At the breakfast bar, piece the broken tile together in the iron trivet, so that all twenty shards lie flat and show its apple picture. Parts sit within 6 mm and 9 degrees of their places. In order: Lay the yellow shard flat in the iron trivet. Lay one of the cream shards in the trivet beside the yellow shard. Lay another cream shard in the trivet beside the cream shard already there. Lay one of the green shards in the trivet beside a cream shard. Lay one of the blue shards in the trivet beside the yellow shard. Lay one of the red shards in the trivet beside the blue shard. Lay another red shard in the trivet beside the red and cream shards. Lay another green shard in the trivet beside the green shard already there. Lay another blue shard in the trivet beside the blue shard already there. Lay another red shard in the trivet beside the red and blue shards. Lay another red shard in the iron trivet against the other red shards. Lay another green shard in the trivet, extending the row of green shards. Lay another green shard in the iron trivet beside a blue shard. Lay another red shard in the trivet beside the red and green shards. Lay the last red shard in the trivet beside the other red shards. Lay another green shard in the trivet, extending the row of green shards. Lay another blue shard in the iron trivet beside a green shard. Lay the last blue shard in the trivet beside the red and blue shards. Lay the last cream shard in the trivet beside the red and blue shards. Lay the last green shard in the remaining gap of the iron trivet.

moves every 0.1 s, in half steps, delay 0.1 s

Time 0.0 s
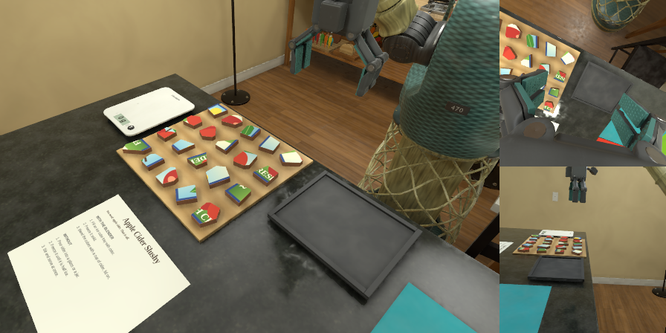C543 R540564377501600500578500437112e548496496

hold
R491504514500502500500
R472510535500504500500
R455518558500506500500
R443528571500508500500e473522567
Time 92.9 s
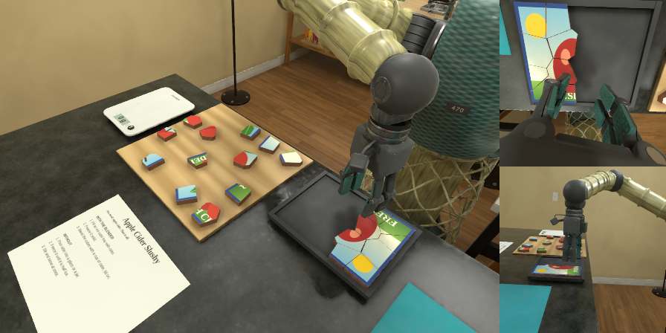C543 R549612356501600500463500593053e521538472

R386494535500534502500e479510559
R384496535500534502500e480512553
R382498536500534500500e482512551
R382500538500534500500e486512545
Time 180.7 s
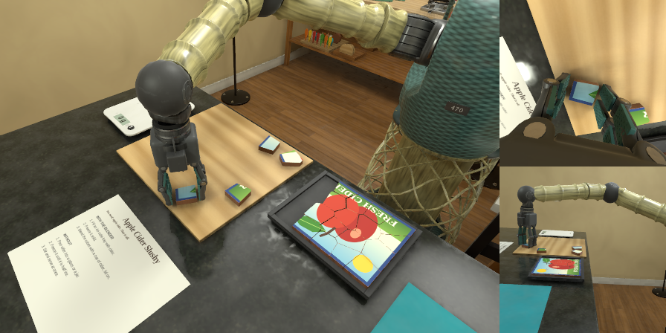C543 R471620364500600500598500521042e514553476

R502498500
R502498500500500500496
hold
hold
hold
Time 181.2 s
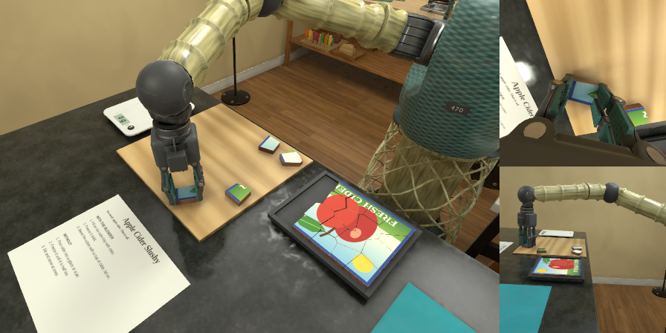C543 R471620364500600500598500521042e514553476

R504484498
R514468497500506502500e502490502
R546462490500524502500
R581468480500544500500
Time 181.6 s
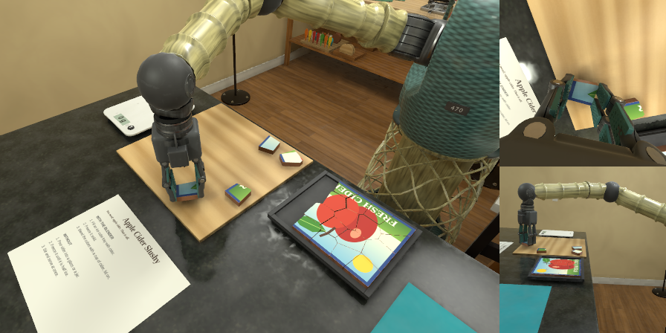C543 R477614362499600500600501509042e514550476

R605478473500556498500e516464495
R615484471500564498500e516466491
R619492472500566498500e519464485
R619494470500566498500e523462481
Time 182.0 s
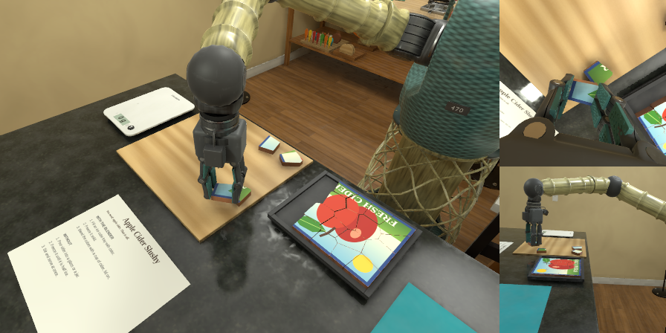C543 R498611357499600500595501468042e518542474

R621498470500566498500e525464475
R615502471500564498500e527464471
R585510480500548498500e519476475
R553514488500528498500e511490483
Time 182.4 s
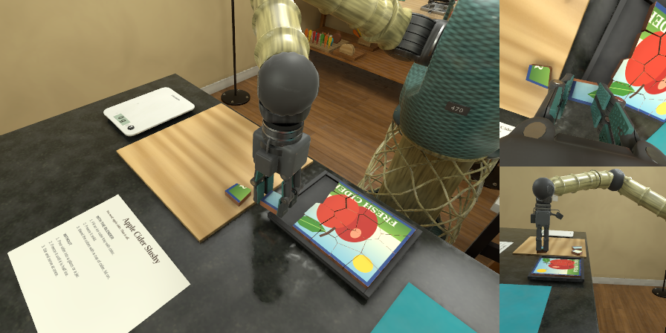C543 R522612350499600500571501429042e523535469

R524514495500514498500e504500492
R508510498
hold
R502502500
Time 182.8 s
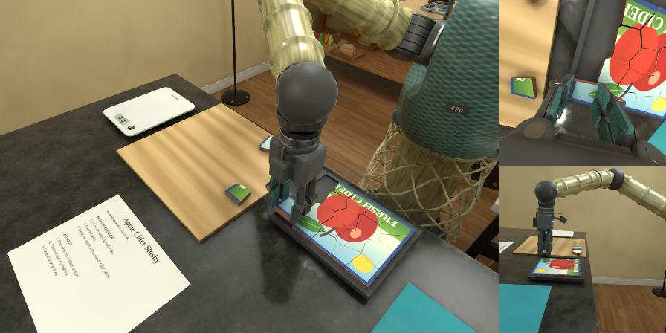C543 R524614350500600500568500426042e524535468

hold
R500500500
hold
hold
hold
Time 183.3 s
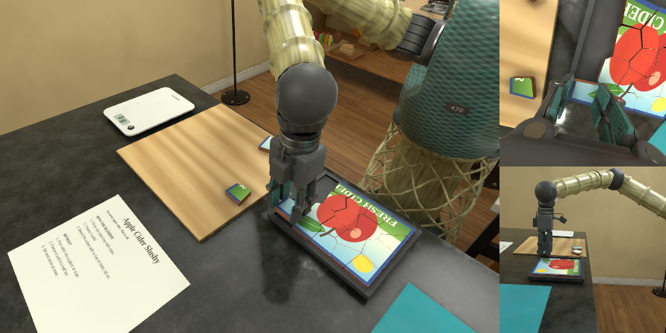C543 R524614350500600500568500427042e524535468

R500502500
R500506500
R500508500
R502508500
R504508502
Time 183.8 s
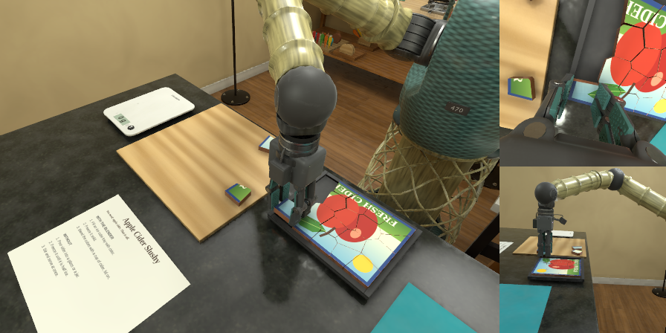C543 R524616350500600500568500427042e524535467

R506506504
R506504504
R502502500
R500502498
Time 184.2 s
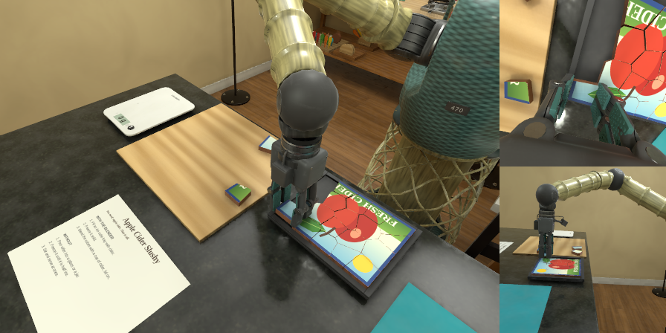C543 R524617350500600500568500427042e524535468

R502500496
hold
hold
R500500500
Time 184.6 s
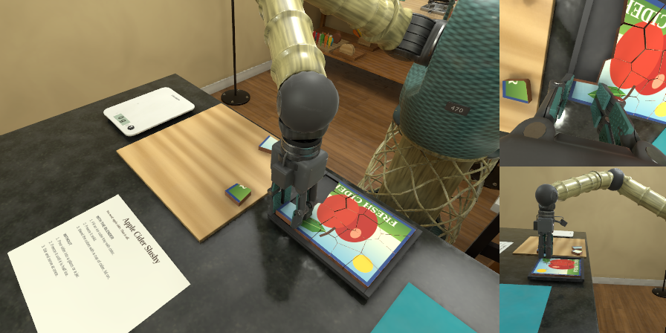C543 R525617350500600500568500427042e524535467

hold
R500500500500500500510
R502498500500500500508
R502498500
hold
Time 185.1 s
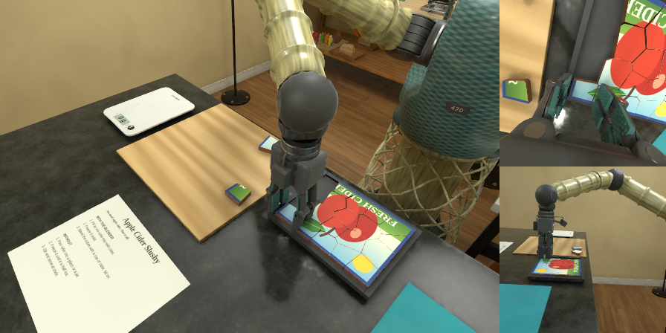C543 R525617350500600500568500427052e524535467

hold
hold
hold
hold
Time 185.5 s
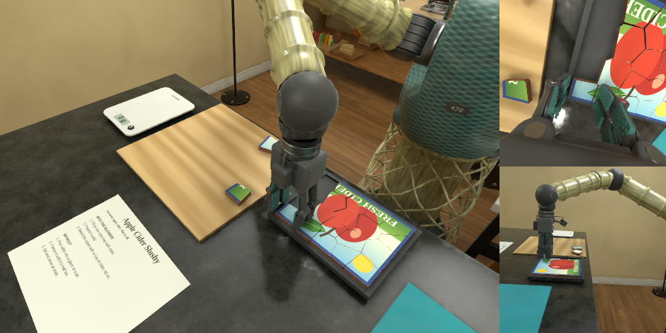C543 R525617350500600500568500427050e524536467

R500484506500496502511
R499472516500488502500
R494470546500464500500e480502553
R488478577500440500500e468514582
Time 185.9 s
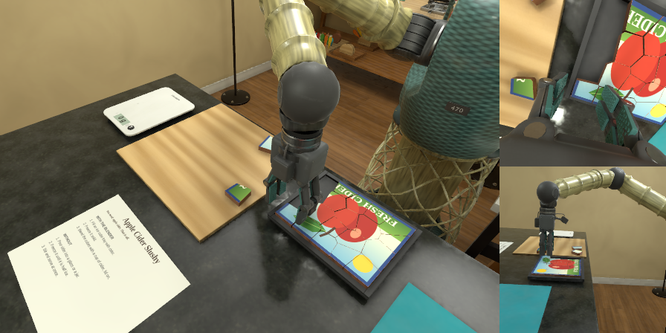C543 R524612356499600500581501441061e522535472

R482488593500428500500e466518596
R484494595500424500500e470522595
R488500591502424500500e472526595
R488500591502426500500e476530593
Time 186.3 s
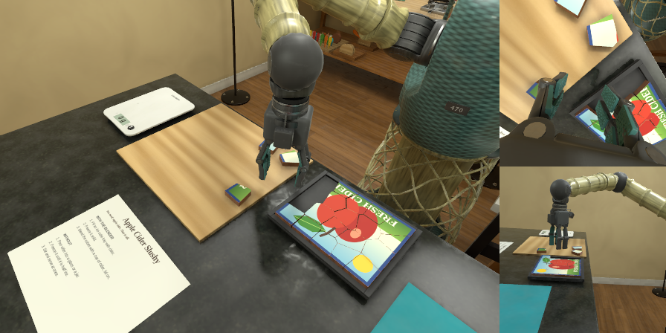C543 R521612376499600500600501493061e516539494

R486500593502426500500e480530595
R484504595502426500500e482536597
R486506595502426500500e486538595
R488510589502428500500e490540591
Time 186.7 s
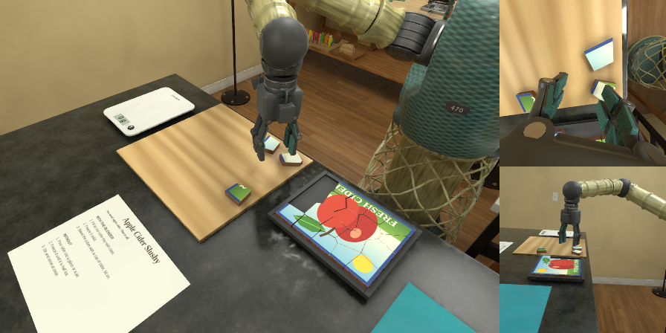C543 R518613397500600499589501546061e513547515

R491512568502444500500
R494516544502464500500
R497514520502482500500
R500508506
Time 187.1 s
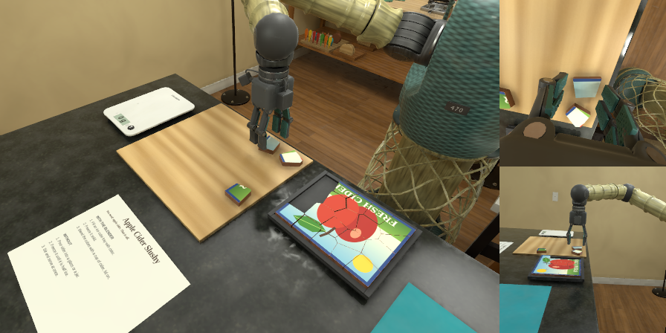C543 R517615405500600499575500566061e512552525

R502504500
hold
hold
hold
R502506500
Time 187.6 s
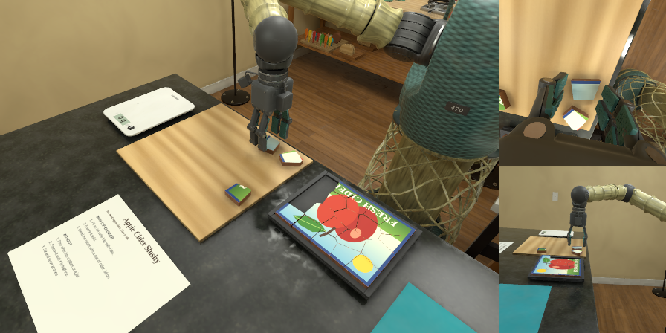C543 R517616406500600500575500566061e512552525

R502514500
R502516500
R500512500
R500508500
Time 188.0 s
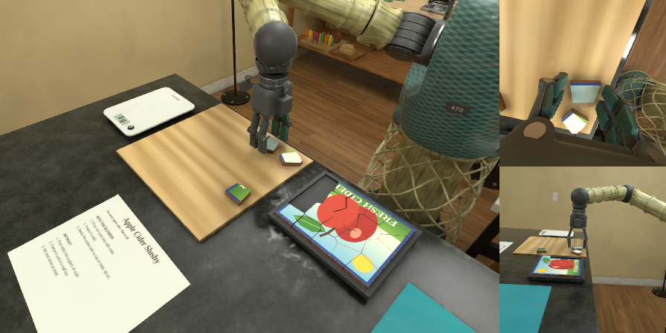C543 R517619406500600500575500566061e512553525

hold
hold
hold
R502500500500498500486
hold
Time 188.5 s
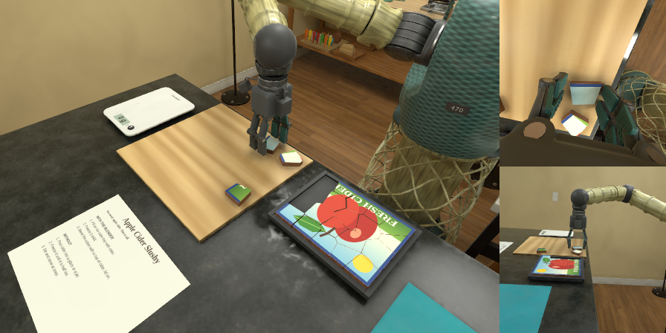C543 R517619406500600500575500566061e512553525

hold
R502498498
hold
R502498500500502500495
hold
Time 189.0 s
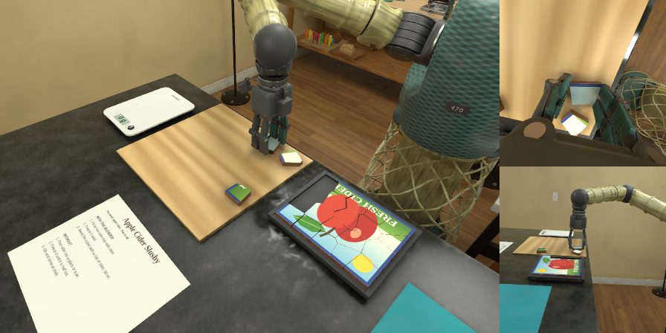C543 R517619405500600500575500566050e512553525

hold
hold
R502486496
R504472490
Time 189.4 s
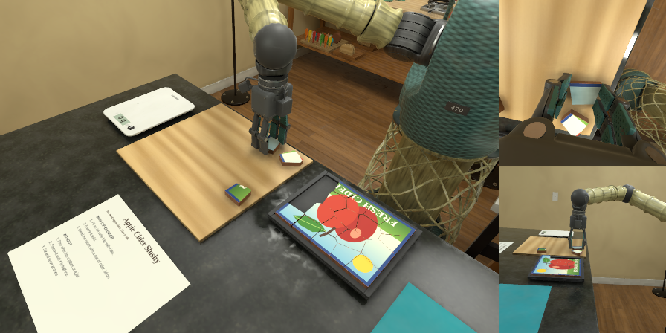C543 R517618405500600500575500566050e512553525

R512466463500504502500e502480462
R523468433500510502500e503472432
R532476406500514500500e506466408
R535486396500516500500e509468395
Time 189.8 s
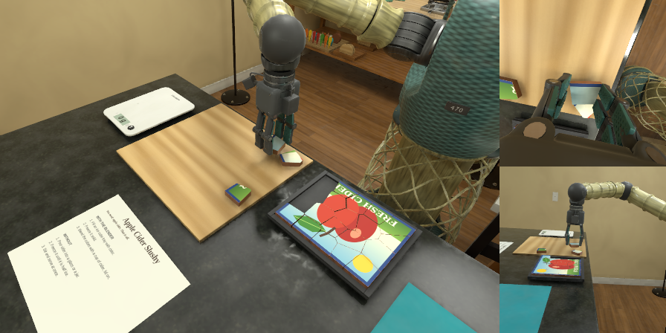C543 R521612392500600500579500561050e512547512

R535490394498518500500
R535494392498518500500
R535498392498516500500e521482391
R535504396498516500500e521490399
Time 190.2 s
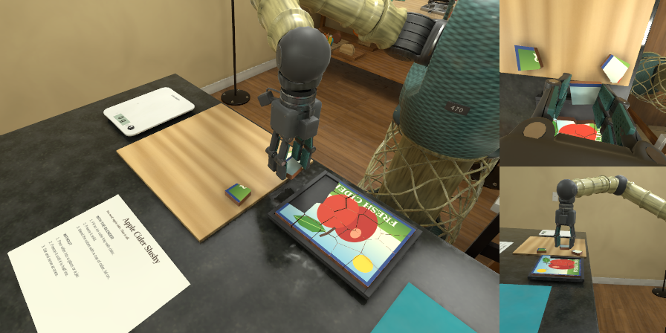C543 R528611369500600500586500550050e516541488

R527510425498512500500e517498425
R514514455498506500500
R505512482498504500500
R502508496
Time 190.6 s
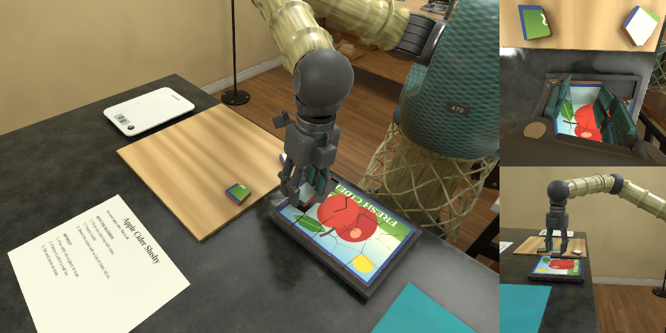C543 R531614358500600500589500545050e518541476

R502504500
hold
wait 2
R500500500
R500504500
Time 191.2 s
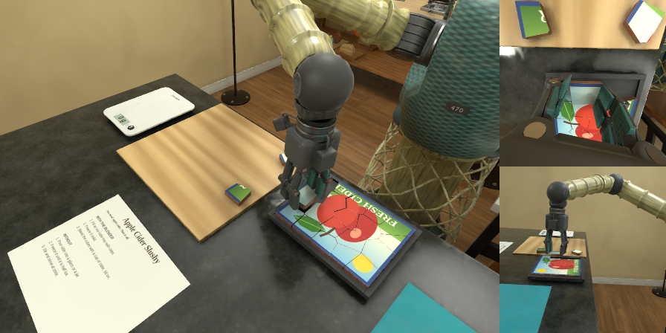C543 R531614358500600500589500545050e518541476

R502506500
R502508500
R500508498
R500508496
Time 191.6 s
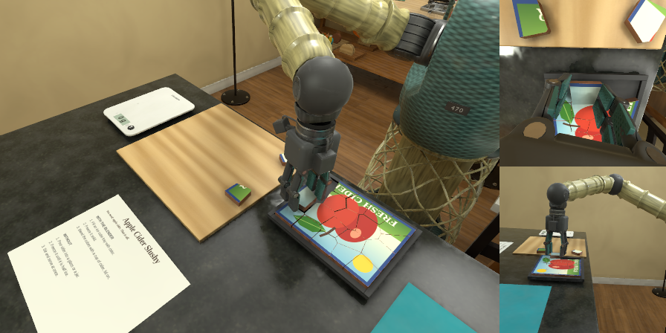C543 R531616358500600500589500545050e518542476

R500506496
R502506498
hold
hold
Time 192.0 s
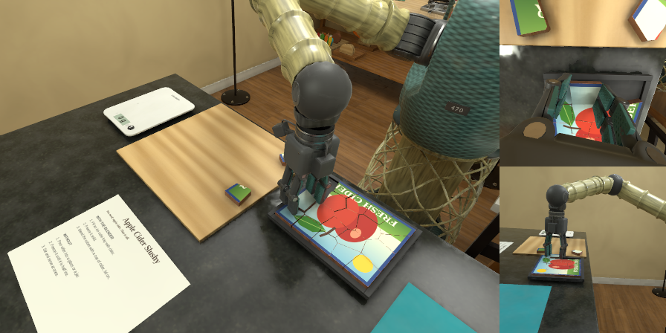C543 R531617357500600500589500545050e518542475

R500500500
hold
hold
R502498500500500500510
R502498500500500500508
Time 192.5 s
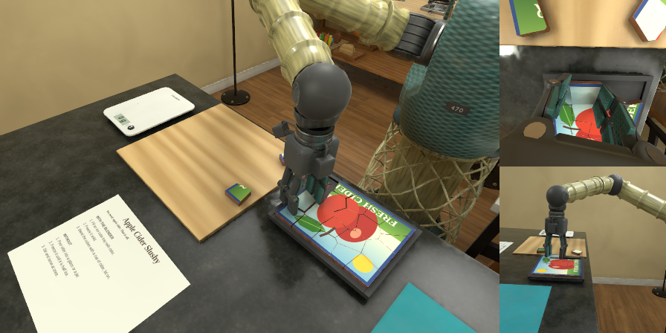C543 R531618357500600500590500545054e518542475

hold
hold
R500500498
hold
hold
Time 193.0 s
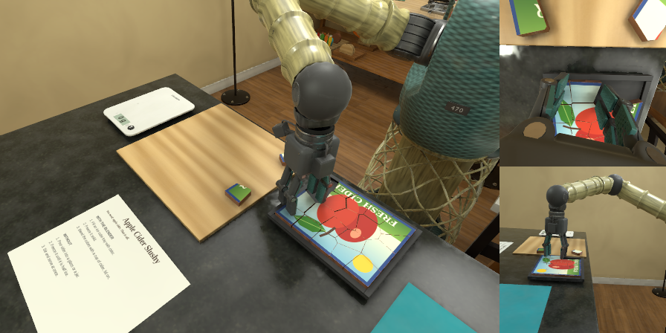C543 R531618357500600500590500545058e518542475

hold
R500486504
R500474510
R500470540e494492540
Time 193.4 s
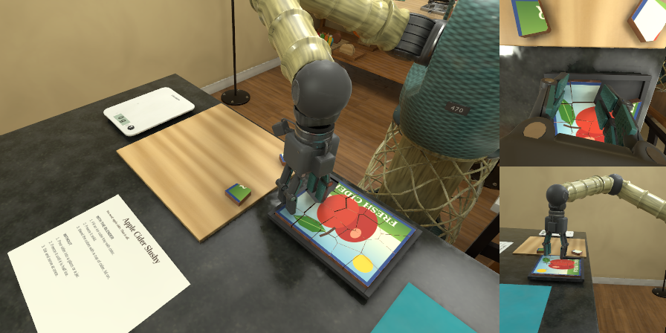C543 R531615358500600500590500545058e518541476

R497476572500502500500e485496571
R492484594500504500500e482500593
R491494603500506500500e483506601
R493504604e483514603
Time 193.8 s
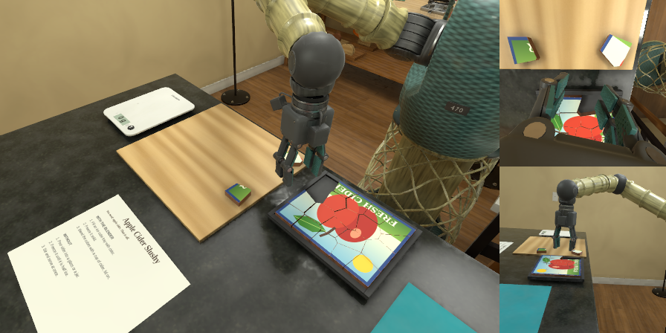C543 R530612379499600499591501542058e515541495

R495508598502504500500e486518597
R495514572
R498518540502502500500
R499514514
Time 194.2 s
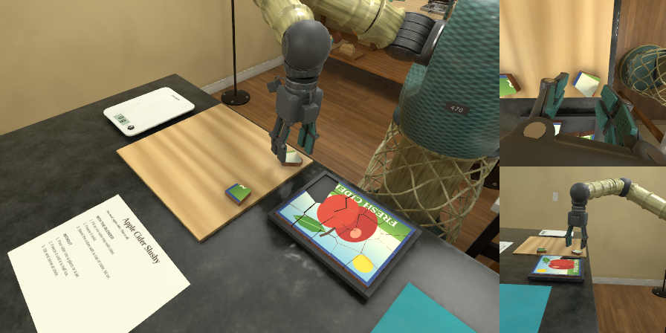C543 R529615392499600499591501540058e513544510

R502510502
R502504500
hold
hold
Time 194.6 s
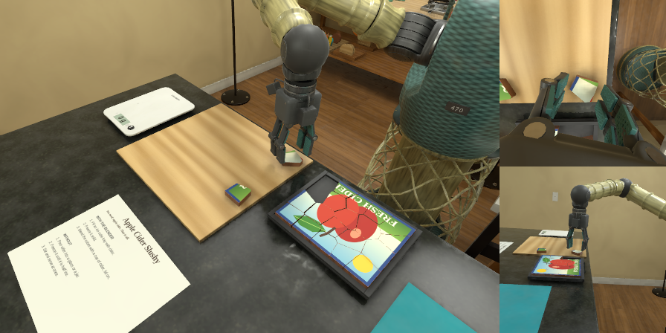C543 R529616392499600500592501540058e513545511

hold
R502508500
R502516500
R500518500
R500514500
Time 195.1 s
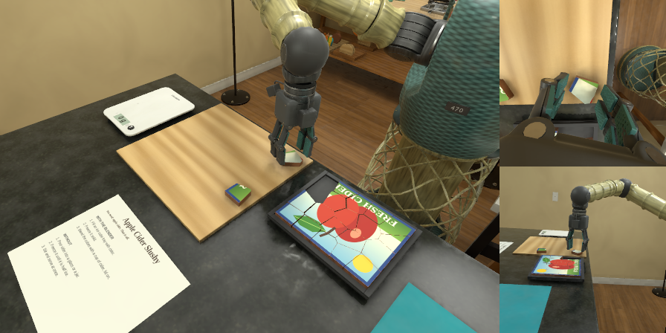C543 R529618392499600500592501540058e513545510

R500508500
hold
hold
R502500498500500500486
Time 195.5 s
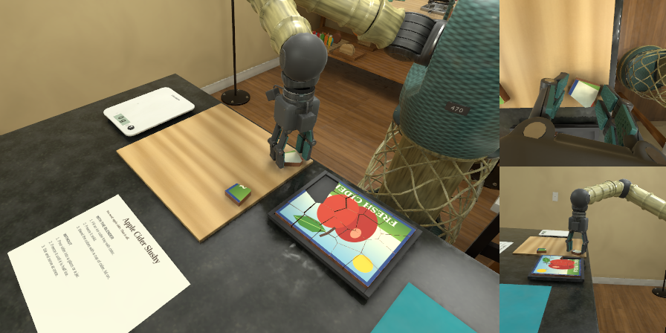C543 R529619393500600500592501540058e513546510

hold
hold
hold
hold
R500498500500500500496
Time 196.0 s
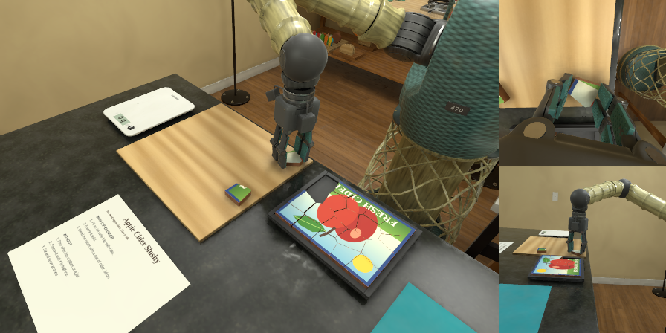C543 R529619392500600500592500540047e513546510

hold
R502500500
R502500500
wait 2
R502486500500502500500
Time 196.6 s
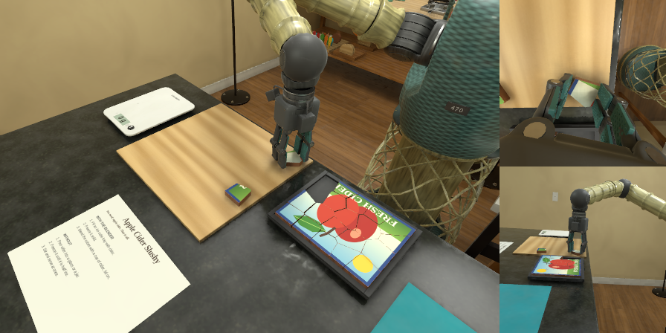C543 R529619392500600500592500540047e513546510

R504472494500506500500
R511464477500524500500e507482478
R520466459500544500500e510474457
R525478445500558500500e515466443
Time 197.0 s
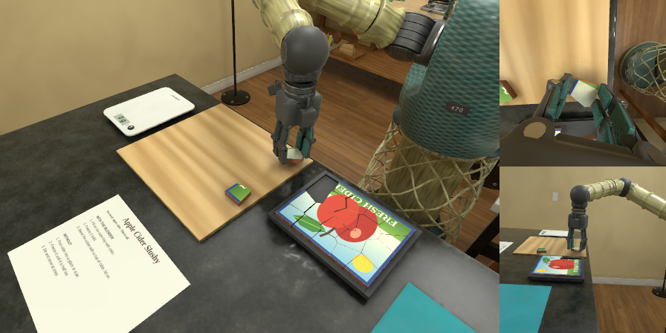C543 R530614389500600500596500528047e514542506

R527486439500564500500e519466437
R527490439500566500500e521468435
R527492441498566500500e521470437
R527498441498566500500
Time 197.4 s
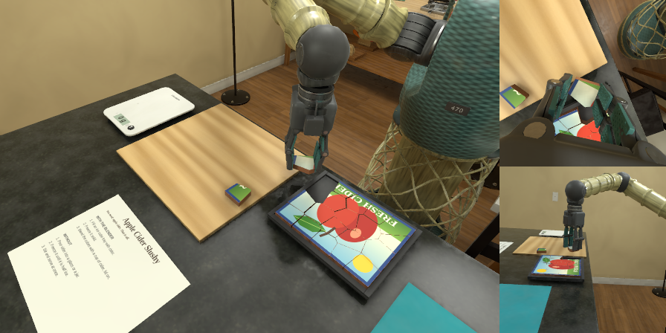C543 R536611375499600501597501475047e518535492

R525504443498562498500
R520510455500546498500
R513514473500528500500e509498470
R506512490498514500500
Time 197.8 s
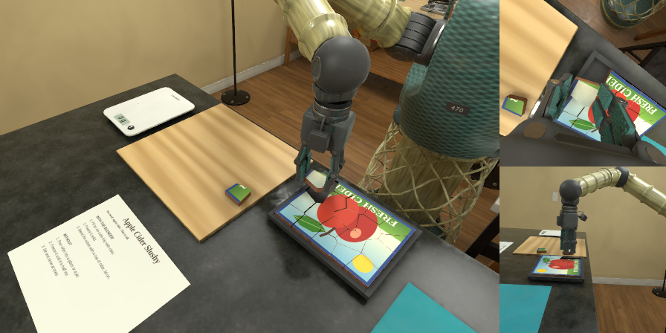C543 R540613365500600501582501443047e522531481

R502508498
hold
hold
hold
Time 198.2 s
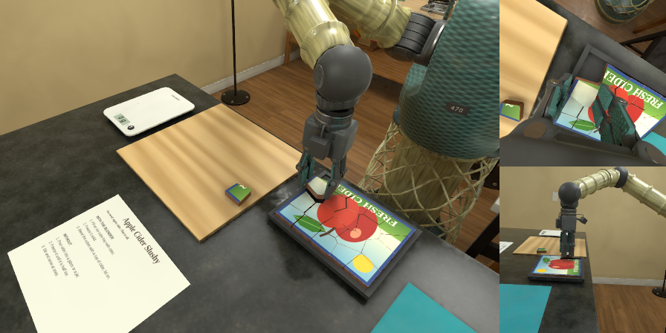C543 R540614365500600500581500441047e522531481

R500500500
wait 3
R502502500
R500504500
R500508500
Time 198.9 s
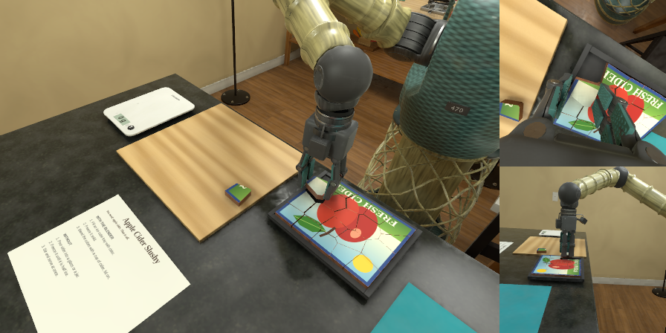C543 R540615365500600500581500441047e522531481

R500510500
R502510498
R502506494
R500506494
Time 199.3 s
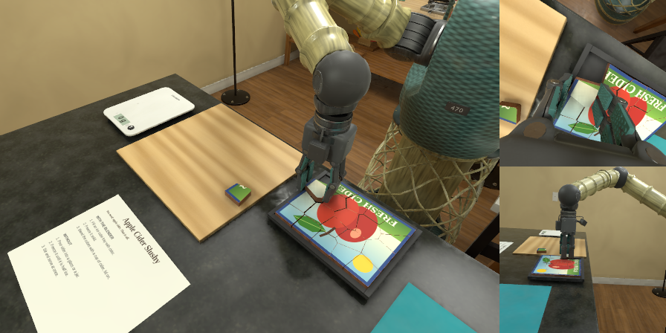C543 R540617364500600500581500441047e522532480

hold
R500504498
hold
hold
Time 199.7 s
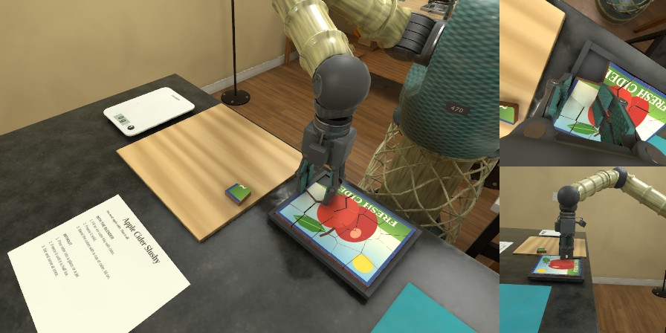C543 R540618363500600500581500441047e522532479

hold
R502498500500500500510
R500500500500500500508
hold
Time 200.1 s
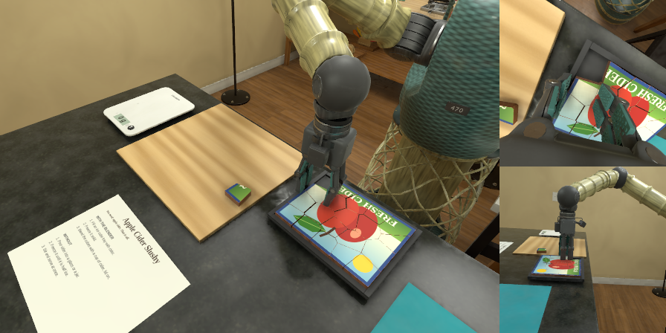C543 R540617363500600500581500441057e522532479

hold
R502498500
hold
hold
hold
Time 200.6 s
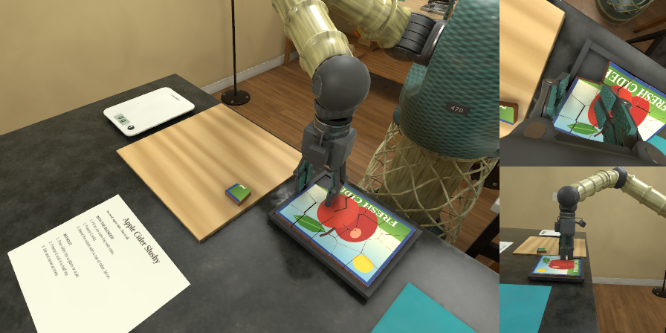C543 R540617363500600500581500441055e522532479

R498486500500498500500
R492474500500492500500
R470472499500470502500e492510510
R446478500500448502500e483524515
